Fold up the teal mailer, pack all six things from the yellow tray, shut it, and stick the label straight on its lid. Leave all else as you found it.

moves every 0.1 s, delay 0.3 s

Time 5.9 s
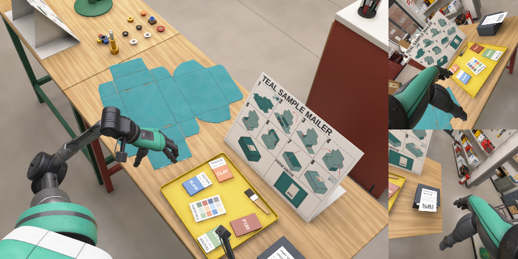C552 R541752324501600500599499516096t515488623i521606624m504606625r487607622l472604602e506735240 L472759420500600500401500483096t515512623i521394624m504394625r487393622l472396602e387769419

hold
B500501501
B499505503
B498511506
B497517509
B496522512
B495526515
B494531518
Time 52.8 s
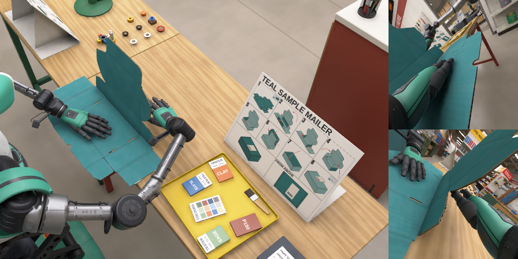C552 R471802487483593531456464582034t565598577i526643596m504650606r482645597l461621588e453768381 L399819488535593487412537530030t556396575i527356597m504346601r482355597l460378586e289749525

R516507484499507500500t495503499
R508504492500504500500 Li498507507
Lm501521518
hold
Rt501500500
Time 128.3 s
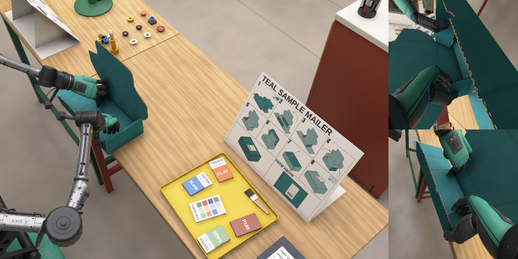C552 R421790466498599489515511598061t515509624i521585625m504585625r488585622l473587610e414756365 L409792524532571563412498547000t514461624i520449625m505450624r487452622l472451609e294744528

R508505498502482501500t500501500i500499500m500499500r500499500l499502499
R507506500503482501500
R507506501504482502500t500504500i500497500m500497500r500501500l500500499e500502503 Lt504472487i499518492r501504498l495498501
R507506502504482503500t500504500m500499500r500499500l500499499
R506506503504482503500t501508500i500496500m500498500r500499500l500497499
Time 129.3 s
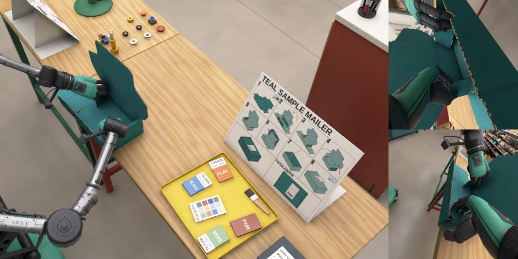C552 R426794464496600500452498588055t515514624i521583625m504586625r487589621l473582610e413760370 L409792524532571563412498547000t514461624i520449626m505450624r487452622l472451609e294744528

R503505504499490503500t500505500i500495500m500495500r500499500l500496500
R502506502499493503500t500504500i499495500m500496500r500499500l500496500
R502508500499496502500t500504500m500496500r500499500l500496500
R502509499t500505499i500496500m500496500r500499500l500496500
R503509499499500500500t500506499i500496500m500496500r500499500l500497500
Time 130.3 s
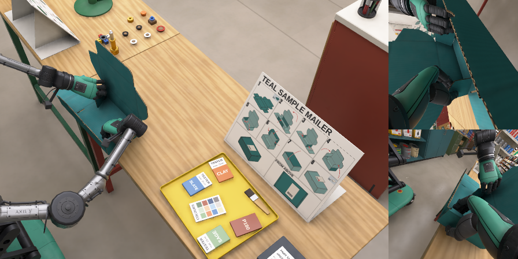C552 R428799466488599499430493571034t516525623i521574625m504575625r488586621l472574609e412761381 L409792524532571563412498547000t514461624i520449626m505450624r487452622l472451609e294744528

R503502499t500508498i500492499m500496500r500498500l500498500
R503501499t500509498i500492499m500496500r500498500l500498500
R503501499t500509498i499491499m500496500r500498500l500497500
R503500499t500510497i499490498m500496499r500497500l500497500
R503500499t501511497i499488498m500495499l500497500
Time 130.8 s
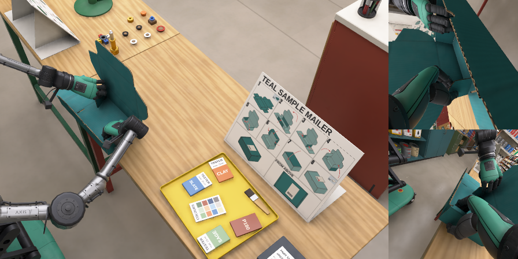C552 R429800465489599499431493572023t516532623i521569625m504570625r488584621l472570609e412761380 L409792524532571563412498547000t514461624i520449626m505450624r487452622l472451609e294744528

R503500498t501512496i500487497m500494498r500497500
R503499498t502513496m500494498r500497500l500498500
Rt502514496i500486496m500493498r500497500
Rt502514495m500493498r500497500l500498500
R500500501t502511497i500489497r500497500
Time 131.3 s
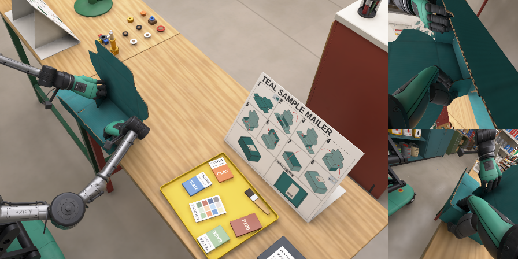C552 R430800464489599499431493572019t515534622i521568625m504568625r488580621l472567609e412761380 L409792524532571563412498547000t514461624i520449626m505450624r487452622l472451609e294744528

R498500502t501505499i500492498m500497499
R498499503t501501500i500496499m500499500
R498499504t500499500i500498499r500499500
R498500504t500498501i500499500m500501501 Ll494497501
R497500504t499498501i500500501m500502501
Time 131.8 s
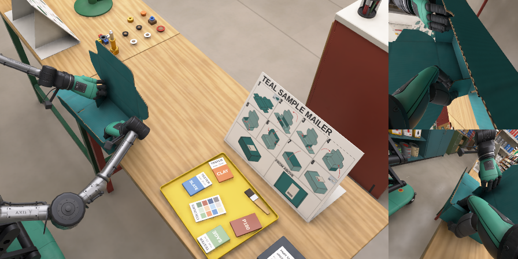C552 R430800464489599499431493572015t515535623i521565625m504565624r488576621l472564609e412761380 L409792524532571563412498547000t514461624i520449626m505450624r487452622l472451609e294744528

Rt500499500i500501500
Ri500501500
Rt500501499m500501500
hold
Rt500501500
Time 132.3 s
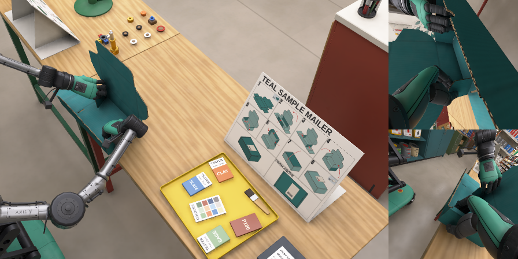C552 R428799465489599499431493572024t515527625i521566625m504566625r488575621l472564609e412761380 L409792524532571563412498547000t514461624i520449626m505450624r487452622l472451609e294744528

Rt500501500
Rt500500501i500501500r500501500l500501500
Rt500499500m500501500r500502500l500502500
Rt500498500i500502500m500502500r500503500l500503500
Rt500497499i500503500m500503500r500503500l500503500
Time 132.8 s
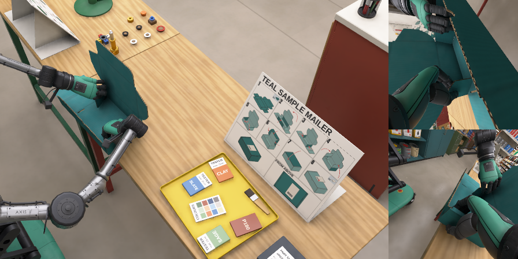C552 R428799465489599499431493572026t515526625i521567625m504567625r488576622l472564609e412761380 L409792524532571563412498547000t514461624i520449626m505450624r487452622l472450609e294744528

Rr500501500
Rm500502500r500499500
R501498501r500497500
R502482501r500496500e503490500
R502465501r500495500e505482501
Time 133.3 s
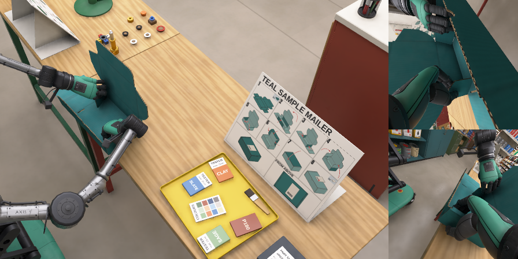C552 R428799465489599499430493572033t515523624i521571625m504571625r488578621l472568609e412761381 L409792524532571563412498547000t514461624i520449626m505450624r487452622l472450609e294744528

R503456500499500499500r500495500
R505458501499500498500m500499500
R513471501497502493500i500499500
R520487501494503489500t500503500r500497500l500502500
R522500500494503488500t500500501r500501500l500505500
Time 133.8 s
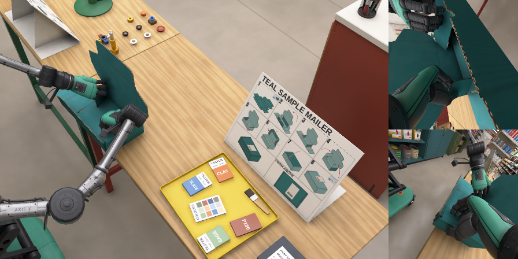C552 R429782465490600498430494572034t515522624i521571625m504571625r488572621l472568609e414753381 L409792524532571563412498547000t514461624i520449626m505450624r487452622l472450609e294744528

R520508500495502489500r500501500l500505500
R512511500497501493500t500499500i500501500
R505513501m500501501
R503515501i499504501m500502501
R503518500m500504502
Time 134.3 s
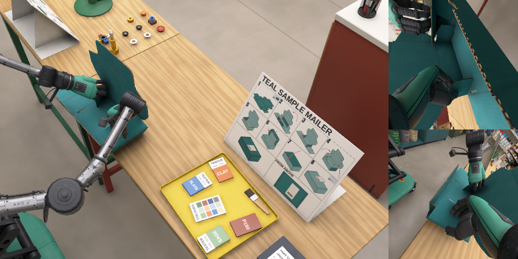C552 R439779465508599490434512574031t515523625i521568625m504569624r488572622l472573609e414747384 L409792524532571563412498547000t514461624i520449626m505450624r487452622l472450609e294744528

R504518500498501499500i499507502
R504518500m500506502
Ri499510503m500507503 Lt504473488
Ri499511503
R505514500t500497500i499515503m500511504r500503500l500503500
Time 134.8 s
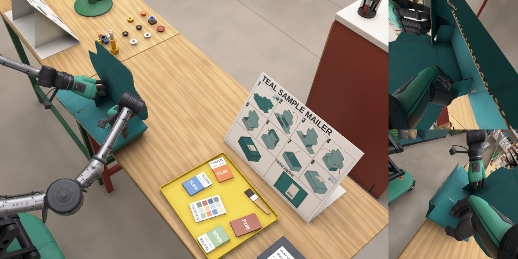C552 R438780465508599492435512575028t515523624i521565624m504567623r488572621l472573609e414748384 L409792524532571563412498547000t514461624i520449626m505450624r487451622l472450609e294744528

R505496500t500491500i499523502m500518503r500508500l500508500 L503508501498500502500
R506478498497502500500t500486500i499531500m500520502r500513500l500514500 L503507502497500503500
R510476491499507504500t500483500i499532496m500524498r500517500l500516499 L502507502497500503500
R515487482501513507500t500485500i500512498m500513498r500515500l500514498e504495483 L501507502497500503500
R518500477502515509500t500490500i501499500m500505499e504502476 L501508501
R517507477502515509500i501491502m500498500
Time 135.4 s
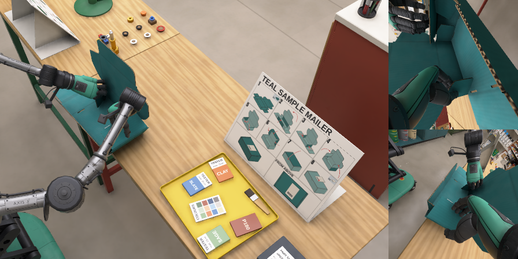C552 R441773463506599489438512577067t515510624i520596625m504589626r488584622l472587609e414745384 L409792524531572562412498547000t514461624i520449626m505450624r487452622l472450609e294743528

R515512479502516510500
R513515481503516510500
R511518482504515509500m500499500
R510521483505515509500
R508521484505515510500
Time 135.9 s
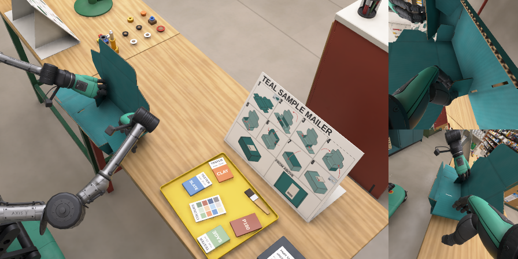C552 R448776451486599495462499592078t515500624i521594625m504594625r488594622l473593608e415749371 L409792524530573561412497547000t514461624i520449626m505450624r487452622l472450609e294743528

R506522485504515509500
R504524488504515508500
R500525490504516507500t500497500i500503500m500502500r500503500l500504498
R496524493503517506500m500503500
R493520497501518505500e490503470
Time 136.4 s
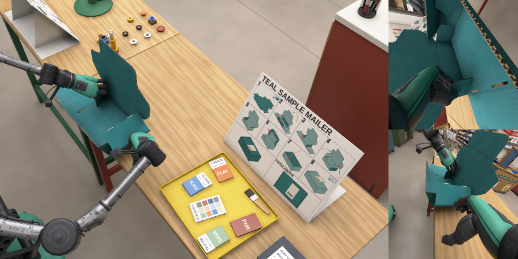C552 R450787443471595510490486599078t515500624i521593625m504593625r488594622l473593608e413757356 L409792524530573561412497547000t514461624i520449626m505450624r487452622l472450609e294743528

R488511503500518503500
R482501508499518501500t500498500i500502500m500503500r500503500l499505498
R480494510499518501500t500497500i500503500
R482490509499519500500t500498500i500502500
R483491508499519500500t500496500i500504500m500504500r500504500l499504498
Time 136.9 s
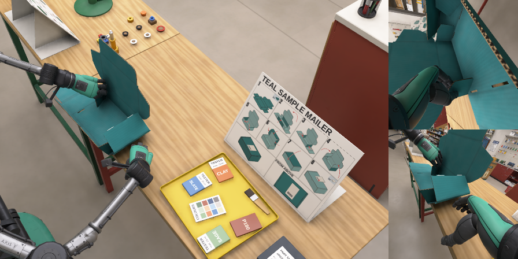C552 R445794443470593522524485596085t515497624i521597625m504597625r488597622l473595607e408758341 L410792524530573561412497547000t514461624i520449626m505450624r487452622l472450609e294743528

R482493509500519500500t500498500i500503500m500503500r500503500
R483495509500519501500t500495499i500504499m500505500r500506500l500504498
R484496509500519501500t500498500i501503499m500503500r500503500
R485498509500520500500t500497499i501505498m500503500r500503500l500504498
R487499509500520500500i501505499m500502500
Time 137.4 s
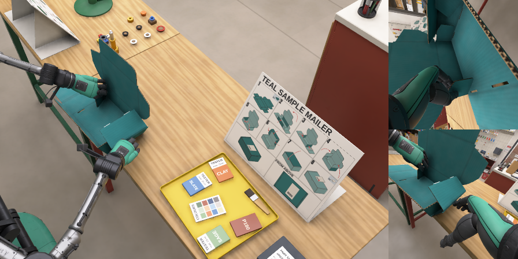C552 R435789447480593531555485582095t515492624i520602625m504602625r488603622l472600605e405753333 L410792524530573561412497547000t514461624i520449626m505450624r487452622l472450609e294743528

R490499510500519500500r500501500
R491499510499519500500i501503499
R493500510499519500500
R494500510500518500500t500502501i502499500m500498500r500498500l500498501
R496499510499516502500i502498501
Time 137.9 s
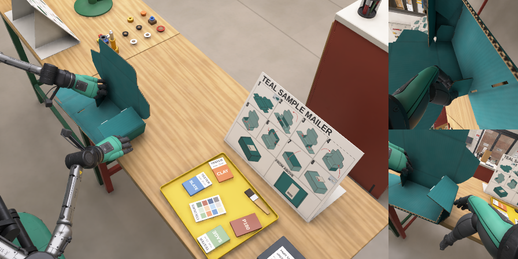C552 R428788452492593536581485557096t515489623i521606624m504605625r487606622l472604602e406755336 L410792524530573561412497547000t514461624i520449626m505450624r487452622l472450609e294743528

R498498509498514503500t500504501i501494502m500498500r500498500e507505523
R500498508498509502500i500494502m500499500r500497500l500498501
R501500506499504500500t500508502i500492502m500499500r500494500l500496502
R502502504500502499500t501518503i500488502m500495501
R502501504500502499500t501520503i500488502m500494501r500495500l500496502
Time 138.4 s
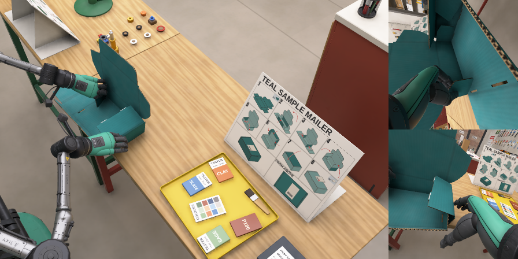C552 R426787456500593536594487533094t515493624i521602625m504603625r488603622l472602604e409759346 L410792524530573561412497547000t514461624i520449626m505450624r487452622l472450609e294743527

R502501505500502498500t501525501i500486501m500493500
R502501505500501497500t501523499i500487501m500494500
R501501505501500497500t501519498i500489500m500495500r500499500
R502501505501500498500t501513497i500491499m500495500r500496500l500497501
R502500504501500498500t502522490i500477494m500478497r500493500l500494502
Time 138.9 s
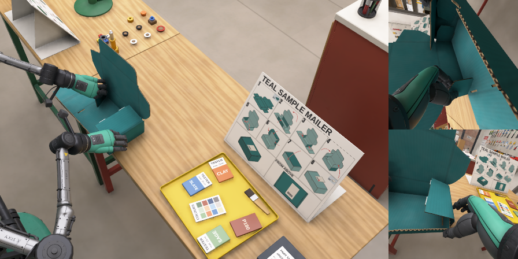C552 R427787458504593537594484530057t516519627i520587627m504595626r488596622l472597606e410761349 L410792524530573561412497547000t514461624i520449626m505450624r487452622l472450609e294743527

R502500504501500497500t501512494i500484497m500481498r500491500l500492503
R502501504501500497500t500503497i501491498m500488499
R501501505500500498500t499485502i501505501m500504501r500496500
R500500505500500499500t499477502i501511500m500510501
R500500504t499476502i501513501
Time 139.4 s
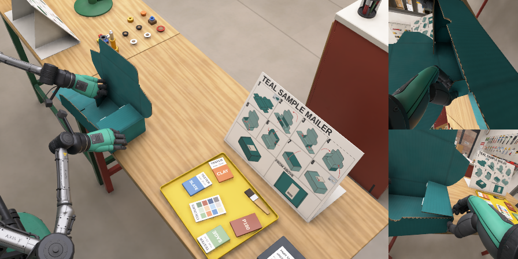C552 R428787460509592539593479529026t516533622i520573625m504575624r488587622l472589609e409762350 L410792524530573561412497547000t514461624i520449626m505450624r487452622l472450609e294743527

Rt500486501i502512500
Ri503508500
hold
hold
R501500503499500497500t500502499i502499500m500497500r500497500l500498500 Lm500509495r501504498l496498501
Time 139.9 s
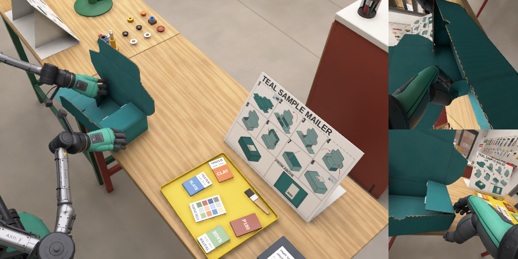C552 R428787460510592538593478528063t515508625i520587625m504584625r488586622l472588609e410762350 L410792525530573561412497547000t514461624i520449626m505450624r487452622l471450609e294743527

R502499504498500494500t500504499i501492500m500495500r500495500l500496500
R502499504497500493500t500504500i501489500r500495500l500496500
R502500503497499492500t500505500i501488500m500495500r500495500l500496500 Lm502512493
R502500504498500490500t500505500i501495500m500495500r500495500l500496500
R501499504498500487500i501495500m500495500r500495500l500496500
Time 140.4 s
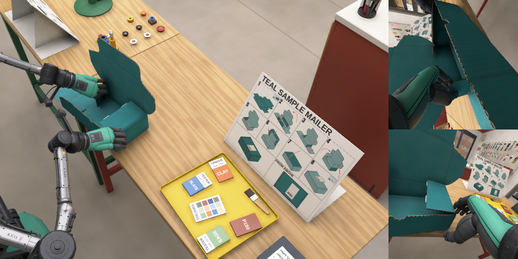C552 R429787461517592536592472527055t515512624i520583625m504580625r488582622l472584609e410763352 L410792525530573561412497547000t514461624i520449626m502450623r487452622l471450610e294743528

R500499504498499485500t499504500i501496500m500495500r500495500l500496500 Lm500508496
R500499505499496484500t499504500i501496500m500496500r500495500l500496500 Lm499506497
R498500505499491486500t500504500i501497500l500496500
R497500506498485489500t500501500i501500500m499500500r500499500 Lm500508496
R496499507497482492500t501505500i501497500m500499500r500497500l500494500e500489484 Lm500509495l497498501
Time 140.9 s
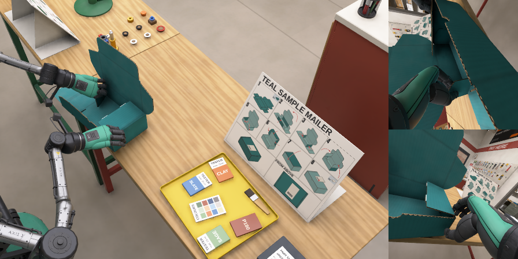C552 R431786461538587533583452530041t515518624i520574625m504573625r488574622l472578609e410764354 L410791525530573561412497547000t514462624i520449626m505450624r487452622l471450610e294743528

R496499508496480495500t500506499i502497500r500495500l500494500e501486483
R496500508495479497500t500507499m500498500e500486484
R496500508495479499500t500507499i502499500m500498500r500496500l500497500 Lt505470486i500517492m502505498r501504498l501500500
R496499509494480501500t500505499i502501500m500499500r499500500l500500499
R496501510493480503500t500499500i502509501m500502500r500504500l500504500
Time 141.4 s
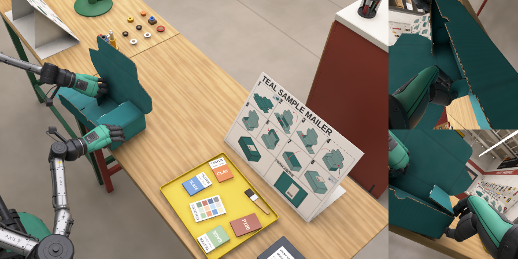C552 R431786462539584538564445554036t516519624i518569625m504571625r488569622l472571609e409759346 L409792526530573562411497546000t513462624i520449626m503451623r487454621l472451609e294743528

R496501510494480504500t500495501i502513503m500504500r500507500l500507500 Li501518492m500506497r501502499l497499500
R496500509494480504500i502515504m500503500 Lm500505497l498499500
R495500510494480504500t500496500i503521504m500503500r500505500l500504500
R495500511493481504500t500498500i503524504m500501500r500502500
R495500511490483505500t500497500i503531504m500503500r500503500l500503500
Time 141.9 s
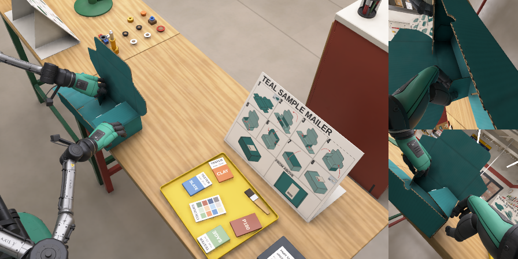C552 R430786464522590539543455578030t515521624i519558622m504574625r488573622l472576609e409752341 L409792526529573562411497546000t512462624i518448626m504451624r488455621l475453608e294743528

R495502512488484505500t500499500i504533504m500501500r500501500l500501500
R496504511486486504500t500498500i505532501m500502500r500502500l500502500
R495505511484487504500i506531500
R493509511483488504500t500498500i506534500m500502500r500502500l500502500
R491512512481489504500t500498500i507536499e507492535
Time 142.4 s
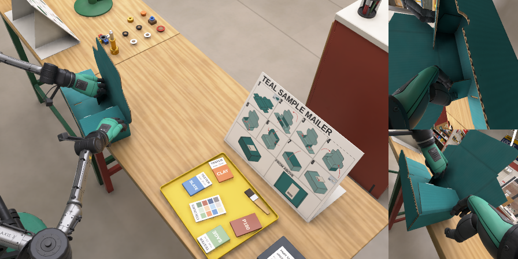C552 R429786466507597525522474594038t515518624i519566624m504576625r488577622l472578609e412746348 L409792527530572562411497546000t510463624i519450625m505451624r488455621l474453608e294743528

R490516513479491503500i508538499m501503501
R489520513479492503500i509540498
R502502503500500500500t500501500m501503502r500499500l500499500 L502503503500500500500
R502503502503501500500i509541498m501503503
Ri507534497
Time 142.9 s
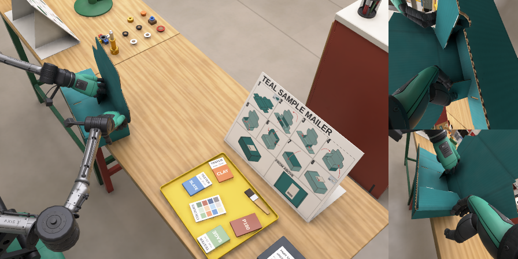C552 R429785467502600498509502600040t515516624i520568624m503575623r488578622l472580609e416741362 L409792527529572562411497546000t510464624i519450625m505452624r488455621l474453608e294743528

Ri505526497m500499500r500499500 L502502493498501501500
Ri505524497m500498499
Ri504523497
Ri503521497
Ri502520497
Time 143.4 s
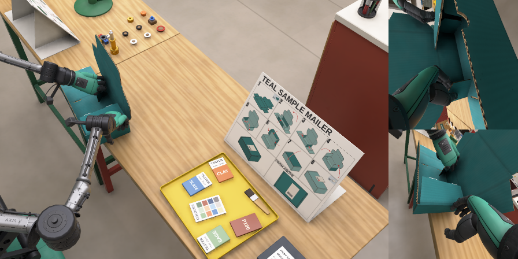C552 R430785466503600501511499599048t515517624i523583626m504577625r488577622l472579609e415741359 L408792530529572564410497544000t510464624i519450625m505452624r488455621l474452608e293743528

Ri502519498
R497502505i502518498
Ri502517498
Ri502516498
Ri502515499
Ri502515499
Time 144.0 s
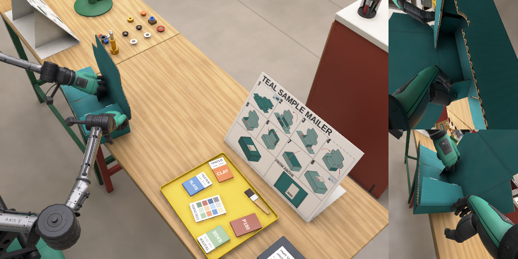C552 R430785467503600501511499599047t515517624i522582626m504576625r488577622l472579609e415741359 L408792530529572564410497544000t510464624i519450625m505452624r488455621l474452608e293743528

Ri502515499
Ri501514500
Ri501513500
Ri501512500
Ri502512500
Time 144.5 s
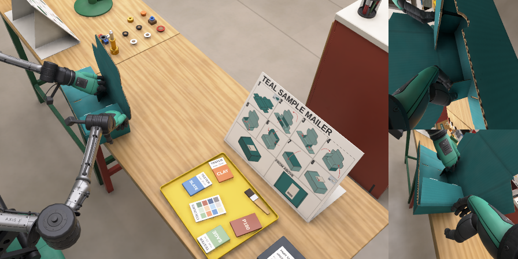C552 R430785467503600501511499599047t515517624i521580625m504576625r488577622l472579609e415741359 L408792530529572564411497544000t510464624i519450625m505452624r488455621l474452608e293743528

Rt500499500i502513499m500502500r500502500l500501500
R497502503499504502500 L503503491
R494502503498512503500 L503504492498501502500
R492502504498516503500i502513500
R491501504497518502500 L504505492497501502500
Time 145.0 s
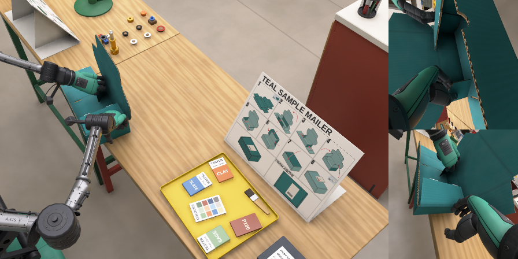C552 R430785467502600501513499599047t515516624i521579625m504578625r488578622l472580609e415741360 L408792530529571564411497545000t510464624i519450625m505452624r488455621l474453608e293743528

R491501504496518502500i503513500 L504506492497501503500
R492501505494517502500t500499500m500501500l500501500 L504507492
R493500506493516503500t500497500i504515499m500503500r500503500l500503500e501491520 L503508492
R493500507492516504500t500499500i504513499m500501500r500501500l500501500e501490522
R493500507492516506500t500495500i505518498m500504500r500505500l500504500
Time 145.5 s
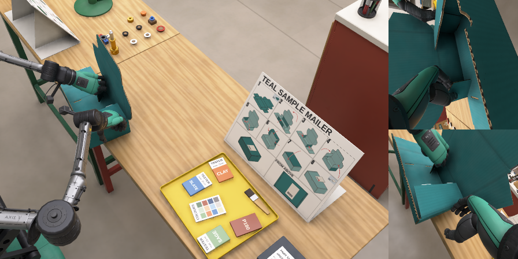C552 R426784467497600495545505589048t515516624i520580626m504578625r488579622l472580609e416739363 L409792530528573563410496544000t510464624i519450625m505452624r488456621l474453608e294743528

R494500507492515506500t500499500i505514499m499500500r500501500l500502500
R494500507492515507500t500494500i506520498m500506500r500506500l500506500
R494500507494515508500t500499500i506515499m500501500r500499500l501501500
R494500507495515508500t500495500i506520498m500505500r500504500l500503500
R495500507496516508500
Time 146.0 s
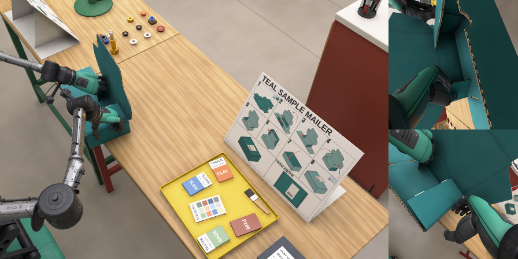C552 R423783468485598485569521569055t515512624i520583625m504582625r488583622l472586610e416735373 L409792530528573563410496544000t510464624i519450625m505452624r488456621l474453608e294743528

R496500507497516508500i506517498
R496501507499516507500i507513498
R497502507500517506500i507509498e498497509
R497502507500517505500i507507498
R497501507501517504500i506504499
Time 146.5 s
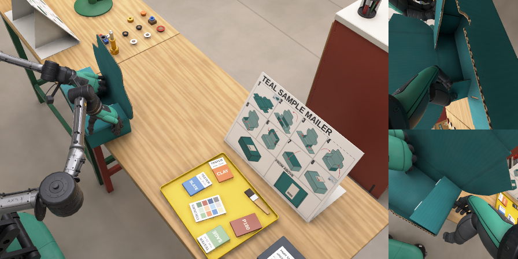C552 R420782470468594487584534543068t515507624i520594625m504587625r487587622l472589609e415735380 L409792530528573563410496544000t510464624i519450625m505452624r488455621l474453608e294743528

R496502507502517503500i506500500
R496502507502517502500i505497501
R496502506503517501500i505495501
R496502506504517501500i504493502
R497502505504517501500i503491502
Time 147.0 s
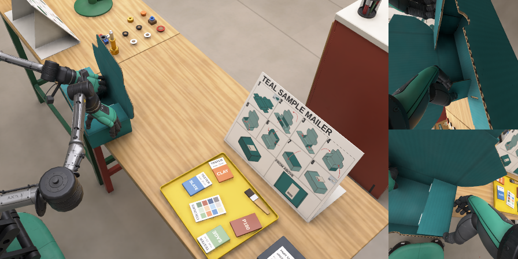C552 R419782472462592502592538513070t515507624i522597624m504587625r487587622l472589609e414734383 L409792530527573563410496544000t510464624i519450625m505452624r488455621l474453608e294742528

R497502505504517501500i502489502
R496502506504517500500i501488501
R496502506504517500500i501488501e499498504
R496501506504517500500i501487501
R497501506504518500500i501487501
